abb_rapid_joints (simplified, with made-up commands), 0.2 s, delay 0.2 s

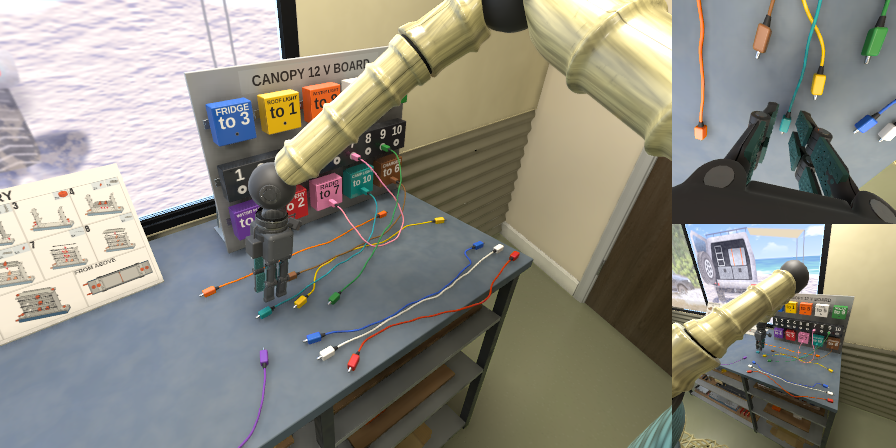R joints 116 25 39 101 -61 -42 -37, 754 -93 915, 1 16 -99, -100 3 -1, 26. Torso joints 706. Camera 231 162 1439, 64 -54 -55, -66 -75 -3
MoveAbsJ [116.3,25.4,39.1,100.6,-61.4,-42.4,-36.6], v10, fine, tool0;
g_MoveTo 26.0;
Set_torso [705.5];

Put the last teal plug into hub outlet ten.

MoveAbsJ [115.9,25.2,38.5,101.0,-62.3,-41.1,-36.3], v50, fine, tool0;
